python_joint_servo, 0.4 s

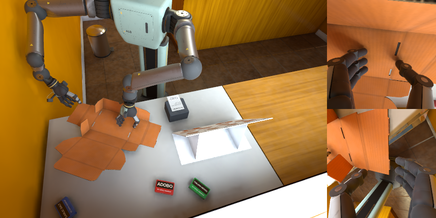R joints 101 57 -125 93 -45 29 -141, 534 -272 821, -1 51 -86, 3 -86 -51, 60, tips 0 -40 144, 23 38 146, 0 38 146, -23 38 146. L joints 91 27 -107 102 -65 -15 75, 554 90 804, 25 -6 -97, -3 100 -7, 60, tips 0 40 145, 23 -38 146, 0 -38 146, -23 -38 147. Torso joints 675. Base. Camera 987 419 1713, -55 -15 -82, -32 95 4
right.servo_j([1.768, 0.992, -2.177, 1.626, -0.793, 0.508, -2.456])
right.gripper.move(0.060)
right.move_thumb(0.000, -0.040, 0.144)
right.move_index(0.023, 0.038, 0.146)
right.move_middle(0.000, 0.038, 0.146)
right.move_ring(-0.023, 0.038, 0.146)
left.servo_j([1.593, 0.473, -1.876, 1.775, -1.143, -0.269, 1.310])
left.gripper.move(0.060)
left.move_thumb(0.000, 0.040, 0.145)
left.move_index(0.023, -0.038, 0.146)
left.move_middle(0.000, -0.038, 0.146)
left.move_ring(-0.023, -0.038, 0.147)
torso.move(0.675)
base.move(0.000, 0.000, 0.000)

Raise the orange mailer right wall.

right.servo_j([1.759, 0.987, -2.179, 1.617, -0.786, 0.508, -2.459])
left.servo_j([1.577, 0.452, -1.894, 1.759, -1.141, -0.296, 1.316])
left.gripper.move(0.064)
left.move_thumb(0.000, 0.043, 0.146)
left.move_index(0.023, -0.051, 0.148)
left.move_middle(0.000, -0.039, 0.147)
left.move_ring(-0.023, -0.037, 0.147)
torso.move(0.674)
